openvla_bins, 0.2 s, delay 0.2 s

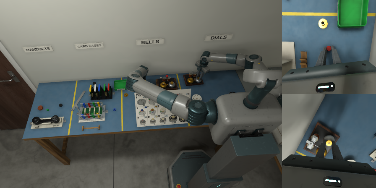R 526 -148 1760, 3 58 81, 51 69 -51, 25. L -30 -30 1746, -18 61 77, -24 -79 57, 21. Base. Camera 1421, -2 -58 -81

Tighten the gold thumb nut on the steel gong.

128 128 128 131 162 173 0 128 128 128 128 128 128 0 128 128 128
